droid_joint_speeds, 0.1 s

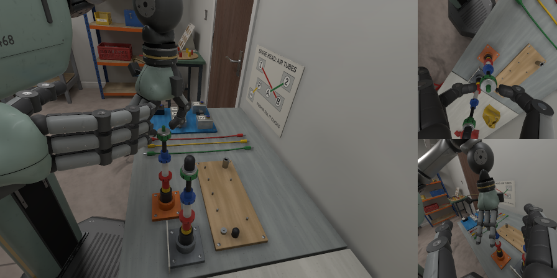R joints -17 40 40 139 -67 36 158, 368 -189 372, 30 95 -7, 94 -30 -12, 126, tips 0 -75 145, 23 74 147, 0 74 147, -23 74 147. L joints 118 4 -105 107 -69 22 66, 418 -56 258, 0 -1 -100, 62 79 -1, 34, tips 0 27 129, 23 -101 131, 0 -25 131, -23 -98 133. Torso joints 774. Base. Camera 531 -424 503, -3 83 -56, 99 9 9

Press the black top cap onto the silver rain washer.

[0.00, 0.00, 0.00, 0.01, 0.00, 0.00, 0.00, 0.00, 0.000, 0.000, 0.000, 0.000, 0.000, 0.000, 0.000, 0.000, 0.000, 0.000, 0.000, 0.000, 0.12, 0.03, 0.10, -0.02, -0.09, 0.15, -0.03, 0.73, 0.000, 0.000, 0.000, 0.000, 0.000, 0.000, 0.000, 0.000, 0.000, 0.000, 0.000, 0.000, 0.000, 0.000, 0.000, 0.00]
